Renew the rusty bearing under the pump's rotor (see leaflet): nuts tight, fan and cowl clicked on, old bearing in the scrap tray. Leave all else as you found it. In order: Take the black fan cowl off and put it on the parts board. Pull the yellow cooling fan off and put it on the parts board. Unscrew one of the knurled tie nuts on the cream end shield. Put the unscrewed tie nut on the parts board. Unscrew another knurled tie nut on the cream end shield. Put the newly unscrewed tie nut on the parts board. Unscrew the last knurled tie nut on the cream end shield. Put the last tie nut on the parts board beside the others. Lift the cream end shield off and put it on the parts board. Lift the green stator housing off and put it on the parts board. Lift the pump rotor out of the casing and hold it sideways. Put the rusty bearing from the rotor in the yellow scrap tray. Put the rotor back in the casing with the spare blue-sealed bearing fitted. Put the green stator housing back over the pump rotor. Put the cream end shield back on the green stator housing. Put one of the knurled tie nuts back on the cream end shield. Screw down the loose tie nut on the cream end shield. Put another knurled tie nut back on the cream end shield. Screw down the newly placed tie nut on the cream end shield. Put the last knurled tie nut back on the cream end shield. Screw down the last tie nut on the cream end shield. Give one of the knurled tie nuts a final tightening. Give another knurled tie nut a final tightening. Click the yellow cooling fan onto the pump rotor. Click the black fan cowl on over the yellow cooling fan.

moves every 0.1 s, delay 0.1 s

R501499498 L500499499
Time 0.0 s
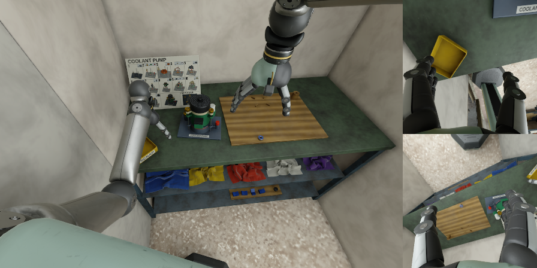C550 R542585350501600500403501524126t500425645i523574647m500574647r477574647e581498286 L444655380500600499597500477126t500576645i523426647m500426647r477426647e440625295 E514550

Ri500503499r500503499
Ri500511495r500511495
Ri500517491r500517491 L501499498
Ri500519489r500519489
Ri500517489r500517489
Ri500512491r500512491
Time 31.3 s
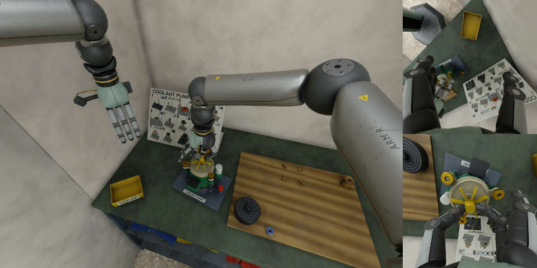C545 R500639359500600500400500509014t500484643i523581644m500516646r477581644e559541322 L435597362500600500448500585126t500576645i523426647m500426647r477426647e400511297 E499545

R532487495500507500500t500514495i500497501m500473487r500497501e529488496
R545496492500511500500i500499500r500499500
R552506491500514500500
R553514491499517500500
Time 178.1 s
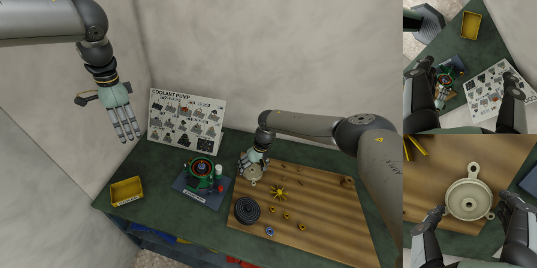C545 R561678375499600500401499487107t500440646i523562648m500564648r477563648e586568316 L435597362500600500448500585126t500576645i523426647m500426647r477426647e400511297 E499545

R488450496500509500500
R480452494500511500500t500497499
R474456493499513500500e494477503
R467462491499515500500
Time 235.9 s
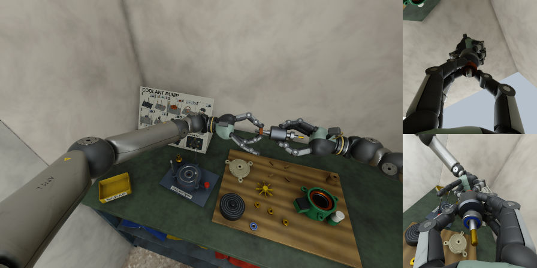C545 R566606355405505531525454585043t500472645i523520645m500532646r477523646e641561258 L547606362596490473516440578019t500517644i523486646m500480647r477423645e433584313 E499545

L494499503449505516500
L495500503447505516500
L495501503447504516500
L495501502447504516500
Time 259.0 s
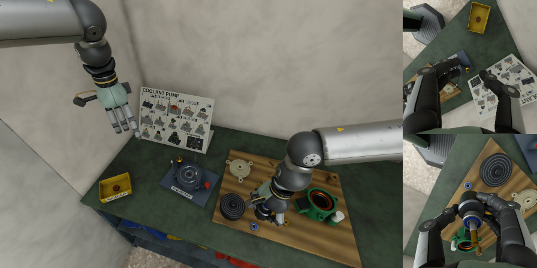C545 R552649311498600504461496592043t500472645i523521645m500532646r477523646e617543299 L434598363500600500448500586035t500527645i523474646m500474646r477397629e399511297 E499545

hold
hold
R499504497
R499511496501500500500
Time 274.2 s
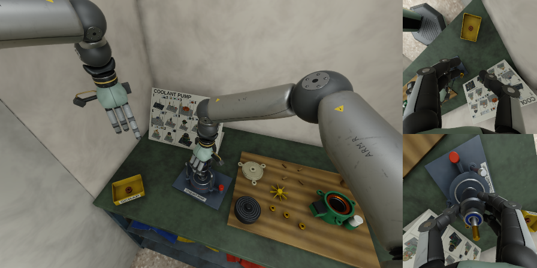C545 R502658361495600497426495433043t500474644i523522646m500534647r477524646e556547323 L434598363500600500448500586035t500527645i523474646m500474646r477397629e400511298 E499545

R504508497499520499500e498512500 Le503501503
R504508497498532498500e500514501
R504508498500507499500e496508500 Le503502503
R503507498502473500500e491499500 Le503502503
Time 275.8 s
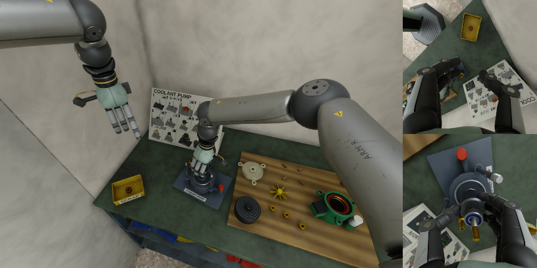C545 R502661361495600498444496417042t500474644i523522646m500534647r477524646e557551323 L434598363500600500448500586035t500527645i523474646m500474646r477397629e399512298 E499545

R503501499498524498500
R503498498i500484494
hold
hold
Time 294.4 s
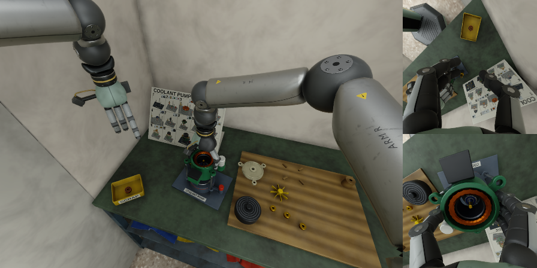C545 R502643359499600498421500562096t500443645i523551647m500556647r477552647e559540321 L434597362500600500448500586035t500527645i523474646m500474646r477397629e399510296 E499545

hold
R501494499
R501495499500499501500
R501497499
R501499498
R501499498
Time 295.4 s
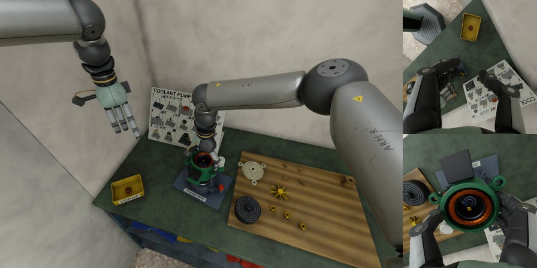C545 R501645360499600498421500561096t500443645i523551647m500556647r477552647e558542322 L434597362500600500448500586035t500527645i523474646m500474646r477397629e399511296 E499545

R501493499
R503491499
hold
hold
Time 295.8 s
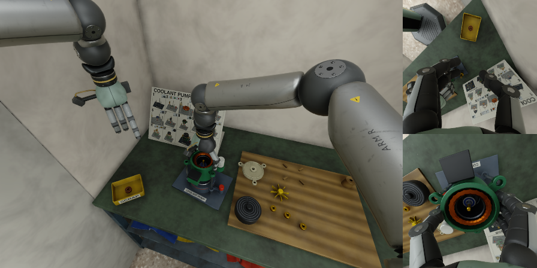C545 R502646360499600498421500561096t500443645i523552647m500557647r477552647e559542321 L434597362500600500448500586035t500527645i523474646m500474646r477397629e400511296 E499545

hold
R502493498
hold
R502491498
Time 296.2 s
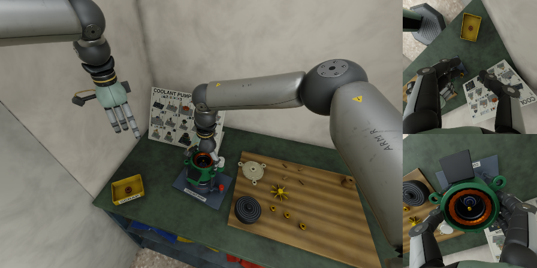C545 R501645360498600498421500561096t500443645i523552647m500557647r477552647e559542322 L434597362500600500448500586035t500527645i523474646m500474646r477397629e399510296 E499545

R502488498
R502486498
R501486498
hold
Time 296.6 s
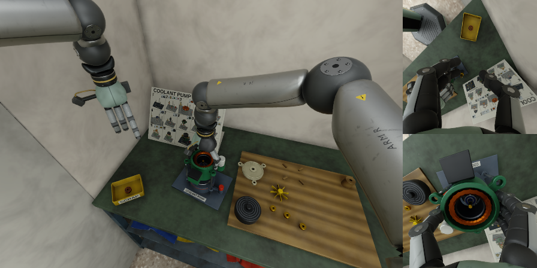C545 R502644359498600498421500561096t500443645i523552647m500557647r477552647e559541321 L434597362500600500448500586035t500527645i523474646m500474646r477397629e399510296 E499545

hold
hold
hold
R501493498
R500493497
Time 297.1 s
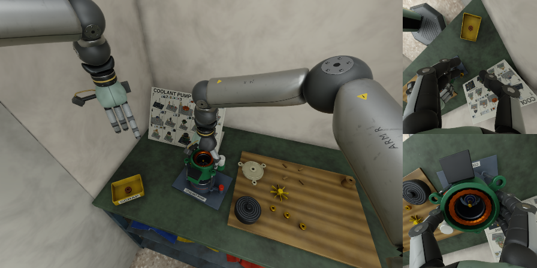C545 R502643359498600498421500561096t500443645i523552647m500557647r477552647e559540321 L434597362500600500448500586035t500527645i523474646m500474646r477397629e399510296 E499545

R499494497499499500500
R500496497
R501498498
R501498498
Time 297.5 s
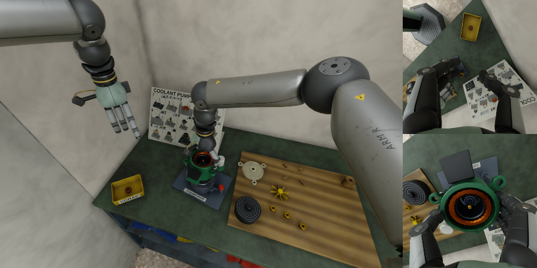C545 R501644359499600498420500560096t500443645i523552647m500557647r477552647e559541321 L434597362500600500448500586035t500527645i523474646m500474646r477397629e399510296 E499545

R501498498
R501499498
R501499498
R501499497
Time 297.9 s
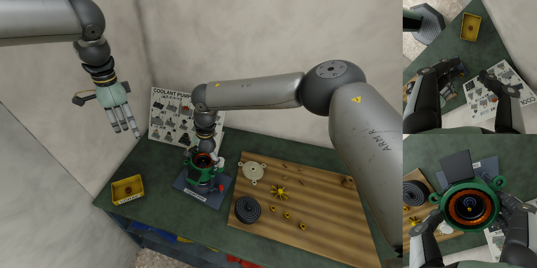C545 R501646359498600498420500560096t500443645i523552647m500557647r477552647e558542321 L434597362500600500448500586035t500527645i523474646m500474646r477397629e399510296 E499545

R502500497
R502499497500500500500
R502498497
R502498497
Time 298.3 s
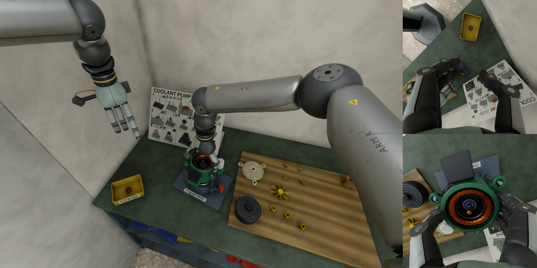C545 R501648359498600498421500561096t500443645i523552647m500557647r477552647e558544321 L434597362500600500448500586035t500527645i523474646m500474646r477397629e399510296 E499545

R502499497
R502500497
R501500497
R501499497
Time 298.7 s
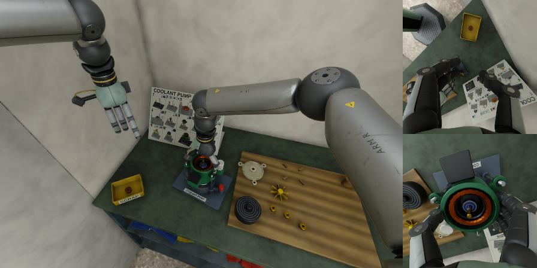C545 R501651359498600498421500561096t500443645i523552647m500557647r477552647e558545322 L434597362500600500448500586035t500527645i523474646m500474646r477397629e399510296 E499545

R502499497
R502499497
R502499497
R502499497
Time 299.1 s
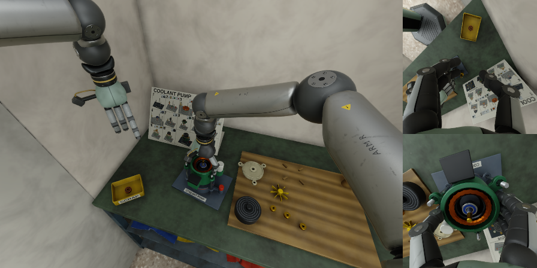C545 R501653359498600498421500561096t500443645i523552647m500557647r477552647e558547322 L434597362500600500448500586035t500527645i523474646m500474646r477397629e399510296 E499545

R502499497
R502499497
R502499497
R502499497
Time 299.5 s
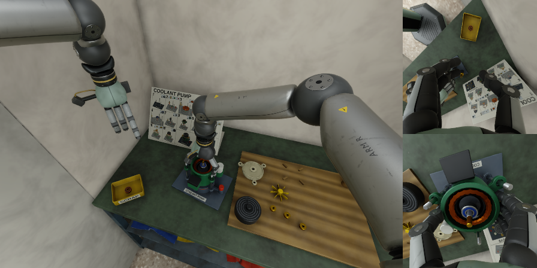C545 R501656359498600498421500561096t500443645i523552647m500557647r477552647e557549322 L434597362500600500448500586035t500527645i523474646m500474646r477397629e399510296 E499545

R502499497
R502499497
R502499497
R502499497
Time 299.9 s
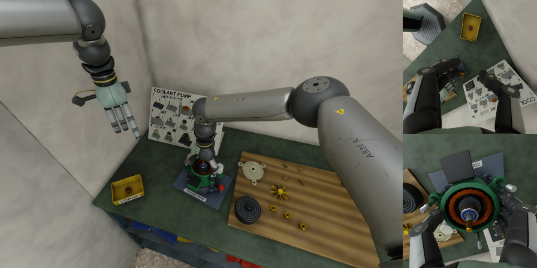C545 R501657360499600498421500561096t500443645i523552647m500557647r477552647e557550322 L434597362500600500448500586035t500527645i523474646m500474646r477397629e399510296 E499545

R502499497
R502494498
hold
hold
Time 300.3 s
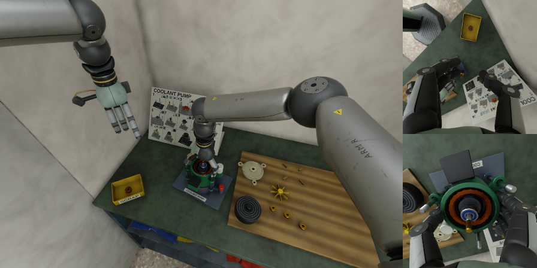C545 R501657360499600498421501561096t500443645i523552647m500557647r477552647e556550322 L434597362500600500448500586035t500527645i523474646m500474646r477397629e400511296 E499545

hold
hold
hold
R502499497t500522500i500487500m500487501r500488500
Rt500501500i500500501m500500501r500500501
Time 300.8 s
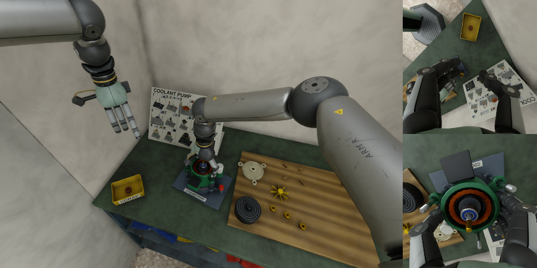C545 R501657360499600498421500561096t500443645i523552647m500557647r477552647e556550322 L434597362500600500448500586035t500527645i523474646m500474646r477397629e399511296 E499545

Rt500499500i500501500m500501500r500501500
hold
Rt500499500i500500499m500500499r500499500
Rt500499500m500501500r500500501
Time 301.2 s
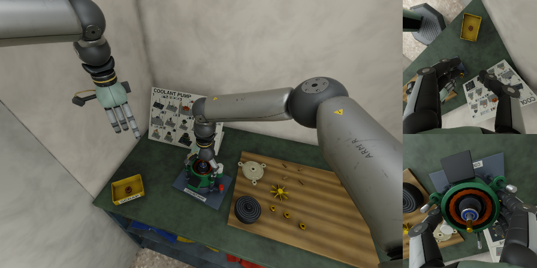C545 R501657360499600498421500561100t500442645i523554647m500559646r477555647e556550323 L434597362500600500448500586035t500527645i523474646m500474646r477397629e399511297 E499545

Rt500495500i500504500m500504500r500504500
Rt500491500i500509501m500508501r500508500
Rt500491499i500513500m500509500r500512499
Rt500493500i500509500m500507500
Rm500502500r500505500
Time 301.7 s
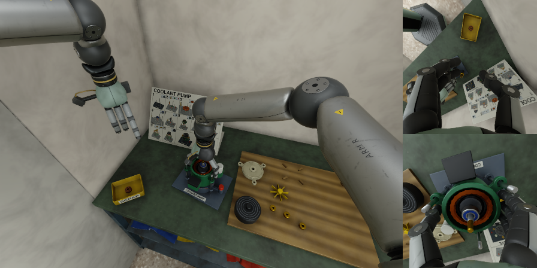C545 R501657360498600498420500561115t500435645i523563647m500567647r477562647e556551323 L434597363500600500448500586035t500527645i523474646m500474646r477397629e399511297 E499545

Rt500498500i500501500m500499500
hold
Rm500497500
hold
Rm500499500
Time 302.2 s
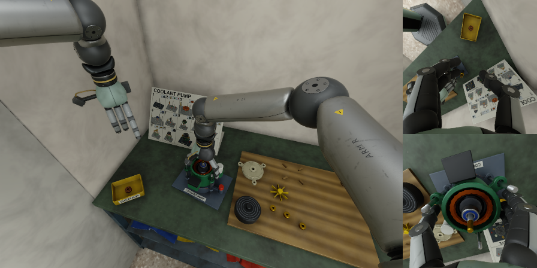C545 R501657360498600498420500561118t500431645i523567647m500567647r477567647e556551323 L434597363500600500448500586035t500527645i523474646m500474646r477397629e399511297 E499545

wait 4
R501498498
hold
R501494499
R501486499
R504474500
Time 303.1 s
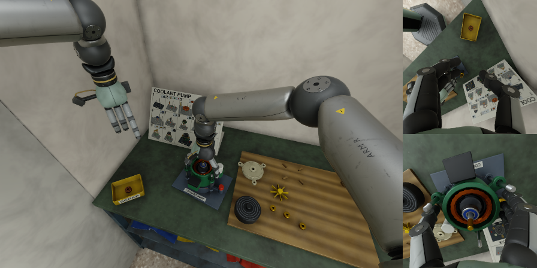C545 R501656360498600498420500561118t500431645i523567647m500567647r477567647e556550323 L434597363500600500448500586035t500527645i523474646m500474646r477397629e399511297 E499545

R508463501501498500500
R520463504501496500500
R537472508500493500500e524478496
R549483511500490500500e528483495
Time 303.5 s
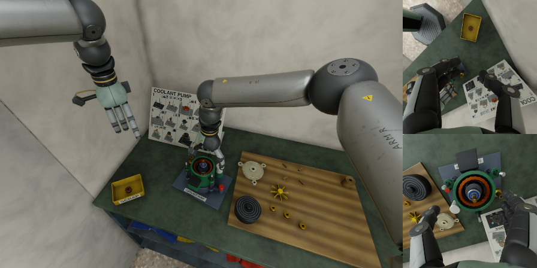C545 R507642361499600499418500557118t500431645i523567647m500567647r477567647e563542322 L434597363501600500448500586035t500527645i523474646m500474646r477397629e400511297 E499545

R552492512500487500500e527490495
R552499512500485500500e525495495
R552505512501484499500e523498495
R550511511501484499500
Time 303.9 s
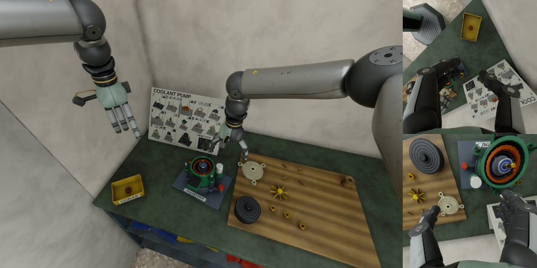C545 R529639367499600498408500539118t500431645i523567647m500567647r477567647e575536319 L434597363500600500448500586035t500527645i523474646m500474646r477397629e399511297 E499545

R549516511501483500500e520514497
R546523510501483500500e519524498
R543531509501483500500e515530499
R536538508501484500500e509534500
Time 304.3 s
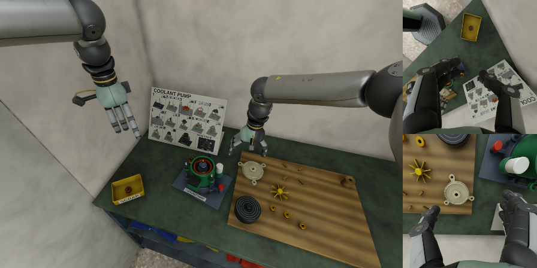C545 R550648373500600499401500515118t500431645i523567647m500567647r477567647e586540317 L434597363500600500448500586035t500527645i523474646m500474646r477397629e399511297 E499545

R529543506501485499500
R521545503501488499500e496535502
R513543502501490500500e493537502
R508538499501493500500e490531503
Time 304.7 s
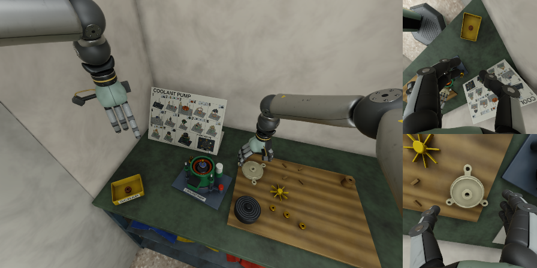C545 R561667376500600499400500494118t500431645i523567647m500567647r477567647e588553317 L434597363500600500448500586035t500527645i523474646m500474646r477397629e399510297 E499545

R503527499501496500500
R500515498
R499505498
hold
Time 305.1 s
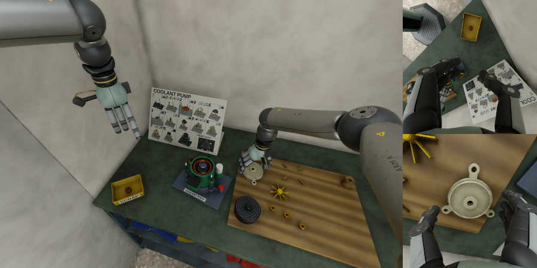C545 R562678376500600500401500488118t500431645i523567647m500567647r477567647e586563317 L434597362500600500448500586035t500527645i523474646m500474646r477397629e399511297 E499545

R500499499500500500500
hold
hold
R501507498500501500500
R501514498
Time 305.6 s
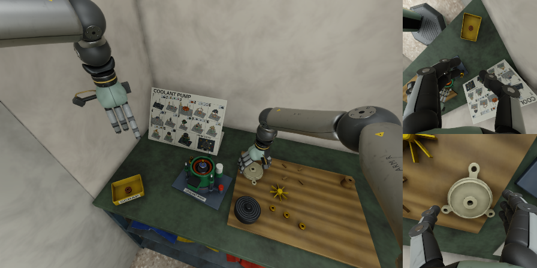C545 R562678376500600500401500488118t500431645i523567647m500567647r477567647e586564318 L434597363500600500448500586035t500527645i523474646m500474646r477397629e399511297 E499545

R501517498500501500500
R500515499
R500509499
R500502499
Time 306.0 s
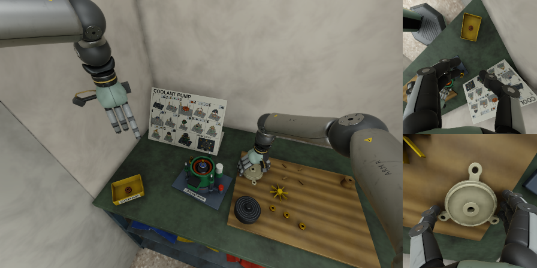C545 R562685376500600500401500490118t500431645i523567647m500567647r477567647e583569317 L434597363500600500448500586035t500527645i523474646m500474646r477397629e399511297 E499545

hold
Rt500501500
hold
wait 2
R499500499
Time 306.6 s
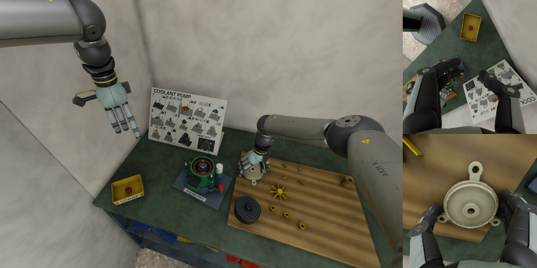C545 R562686376500600500401500490118t500431645i523567647m500567647r477567647e582570317 L434597363500600500448500586035t500527645i523474646m500474646r477397629e399511297 E499545

Rr500500499
R500500498
hold
Rt500501501
Rr500500501
Rt500504500i500497500m500496500r500495500
Rt500508500i500493500m500493500r500491501
Rt500511500i500490500m500490500r500488500
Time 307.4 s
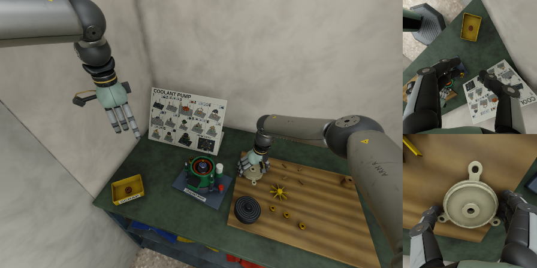C545 R562686377500600500401500490117t500431645i523567647m500566646r477567646e582570318 L434597363500600500448500586035t500527645i523474646m500474646r477397629e399511297 E499545

Rt500511500i500489500m500488500r500488500
Rt500509500i500488500m500488500r500487500
Rt500508500i500489500m500501500r500494500
Rt500495500i500494500r500494500
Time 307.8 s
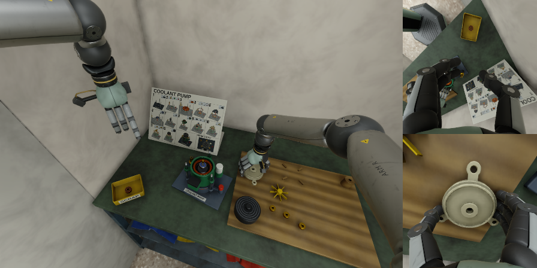C545 R562685377500600500401500490100t500439645i523556646m500557646r477554646e582570318 L434597363500600500448500586035t500527645i523474646m500474646r477397629e399511297 E499545

Ri500494501r500499501
Rt500514502i500492501m500489501r500491501
Rt500534500i500484500m500480501r500483500
Rt500547496i500477499m500474500r500476499
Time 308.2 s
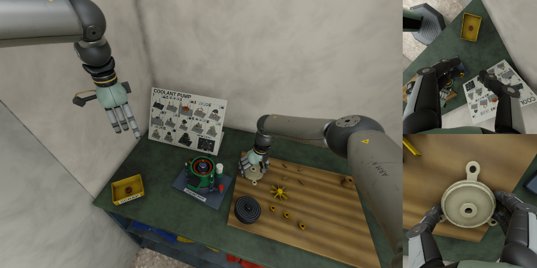C545 R562685377499600500401499490103t500437645i523551647m500558647r477552646e583570318 L434597363500600500448500586035t500527645i523474646m500474646r477397629e399511297 E499545

Ri500476499r500476499
Rt500545494i500474498m500473499r500473498
hold
hold
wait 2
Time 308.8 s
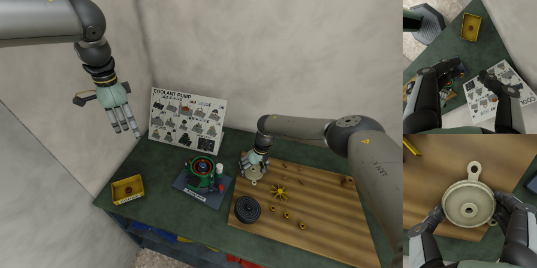C545 R562685377499600500401499490096t500441645i523550647m500555647r477550646e583570318 L434597363500600500448500586035t500527645i523474646m500474646r477397629e399511297 E499545

R501495498
R500488498
R499475500500499499500
R497463499500497499500
R489454497501495500500
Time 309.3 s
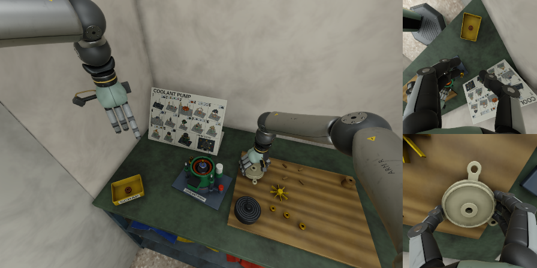C545 R562681376500600500401500489096t500441645i523550647m500555647r477550646e584566317 L433597362500600500448500586035t500527645i523474646m500474646r477397629e399511297 E499545

R482451494500492500500
R474452493500490500500e496468503
R469457491500489500500e492471503
R464462490500488501500e488478503
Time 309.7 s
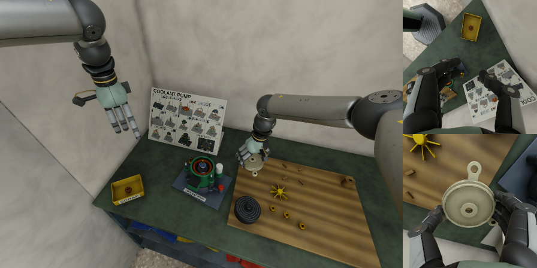C545 R555661374500600500402500478096t500441645i523550647m500555647r477550646e588552318 L433597362500600500448500586035t500527645i523474646m500474646r477397629e399511297 E499545

R461465490499486501500e484480504
R458468488499485500500e478481505
R456470487500486500500e475482505
R455474487500486500500e473486505
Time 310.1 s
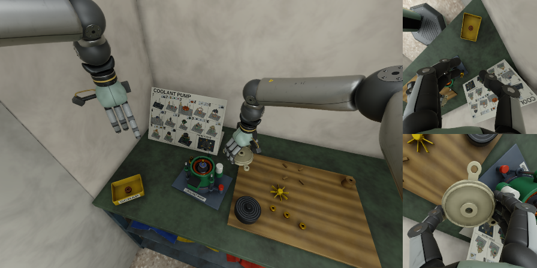C545 R538646370500600500409500459096t500441645i523550647m500555647r477550646e583542318 L434597363500600500448500586035t500527645i523474646m500474646r477397629e399511297 E499545

R453477487500486501500e470488505
R452482486500488501500e467492505
R452486486500490500500e464494504
R456494487500492500500
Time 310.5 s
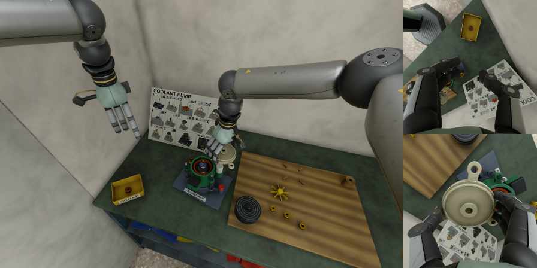C545 R518637365500600500419500441096t500441645i523550647m500555647r477550646e571536320 L434597363500600500448500586035t500527645i523474646m500474646r477397629e399511297 E499545

R460500488500493501500
R473507491499495501500
R488510495
R497507497
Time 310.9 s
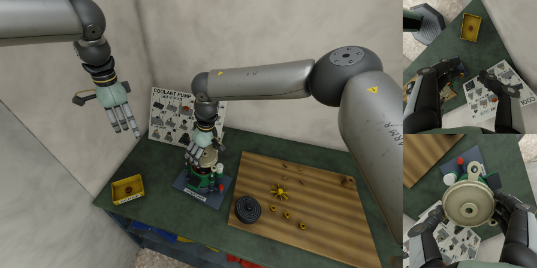C545 R502637360500600499426499433096t500441645i523550647m500555647r477550646e559537321 L434597363500600500448500586035t500527645i523474646m500474646r477397629e400511297 E499545

hold
hold
hold
hold
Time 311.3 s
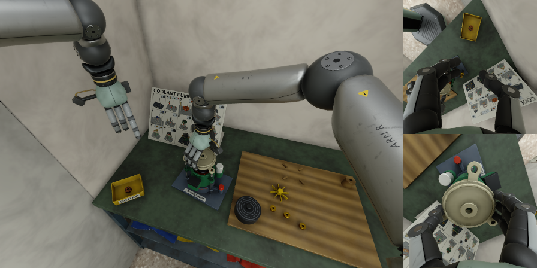C545 R500640360499600499426499433096t500441645i523550647m500555647r477550646e558538321 L434597362500600500448500586035t500527645i523474646m500474646r477397629e399511297 E499545

hold
R502498499
hold
hold
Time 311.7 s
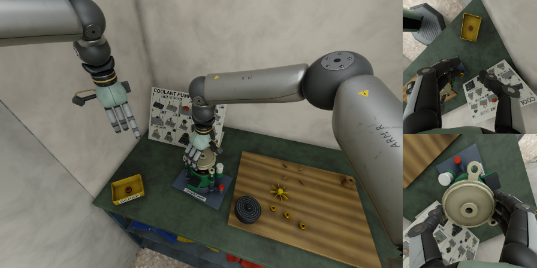C545 R500639360499600499426499433096t500441645i523550647m500555647r477550646e558538321 L434597363500600500448500586035t500527645i523474646m500474646r477397629e400511297 E499545

hold
R501500499501498500500
R501503499501497500500
R501505499
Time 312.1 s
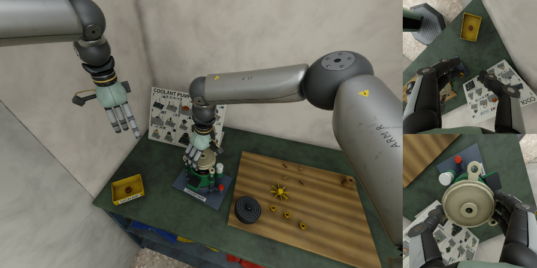C545 R500640360499600500427499432096t500441645i523550647m500555647r477550646e558538321 L434597363500600500448500586035t500527645i523474646m500474646r477397629e399511297 E499545

R501504499500499500500
R501502498
hold
hold
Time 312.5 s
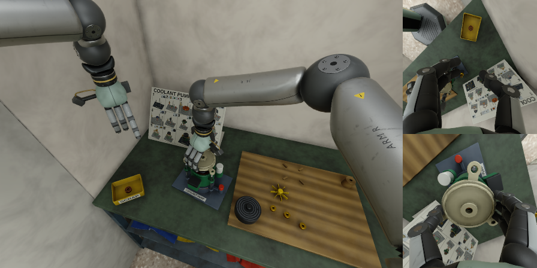C545 R500642360500600499428499431096t500441645i523550647m500555647r477550646e558540322 L434597362500600500448500586035t500527645i523474646m500474646r477397629e399511297 E499545

hold
R500498499
R500499499501501500500
R500500499
R501502498
R501503498
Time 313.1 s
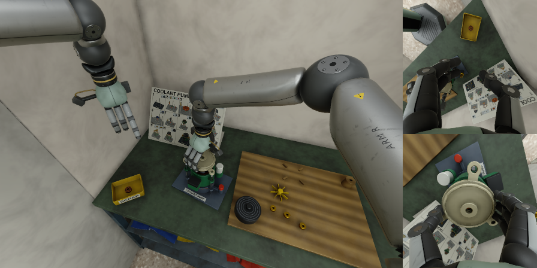C545 R500643360500600500427500431096t500441645i523550647m500555647r477550646e557540322 L434597363500600500448500586035t500527645i523474646m500474646r477397629e399511297 E499545

R501503498
R501502499
R501503499
R501504499
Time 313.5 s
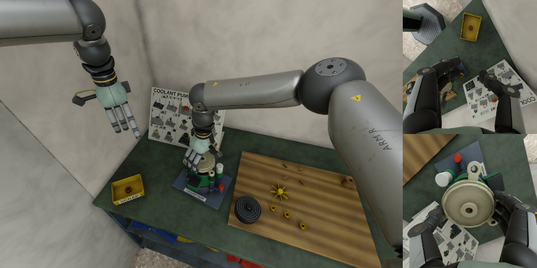C545 R500645360500600500427500431096t500441645i523550647m500555647r477550646e557541322 L434597363500600500448500586035t500527645i523474646m500474646r477397629e399511297 E499545

R501504499
R501503498
R501503498
R502503499
